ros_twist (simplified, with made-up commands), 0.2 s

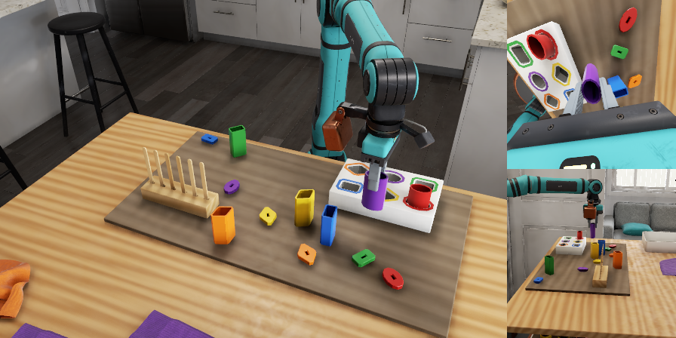R 516 376 1035, 1 0 -100, 99 15 1, 29. Camera 1287 686 1652, -62 -52 -59, -62 78 -4

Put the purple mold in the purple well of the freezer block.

twist: {linear: {x: -0.237, y: -0.046, z: 0.017}, angular: {x: -0.04, y: -0.01, z: 0.10}}
gripper: {position: 0.001}
